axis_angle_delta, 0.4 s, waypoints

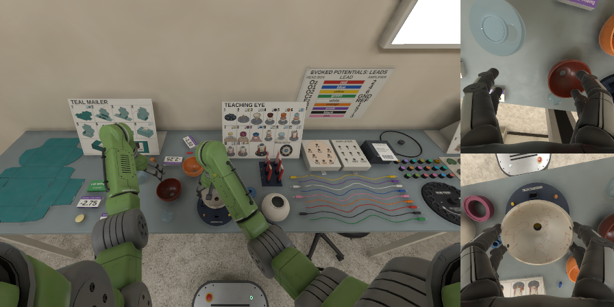R 459 59 116, 0 0 -100, 12 99 0, 108, tips 18 -63 147, 18 61 147, -18 61 147, -18 -60 147. L 526 366 125, 0 0 -100, 15 -99 0, 126, tips 19 71 146, 18 -71 147, -18 -71 147, -18 71 146. Base. Head 0 50. Camera 111 2 788, 64 0 -77, 0 -100 0

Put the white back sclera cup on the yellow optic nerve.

right position: 0.0 -0.1 -1.6; gripper: 9.3; thumb: 0.0 0.9 0.1; index: 0.1 -1.5 0.2; middle: 0.1 -1.6 0.2; ring: 0.1 1.4 0.1
left position: 0.0 0.0 0.0; thumb: 0.0 -0.1 0.1; index: 0.0 0.0 0.0; middle: 0.0 0.0 0.0; ring: 0.0 0.0 0.0
base: 0.0 0.0 0.0
head: -0.1 0.0
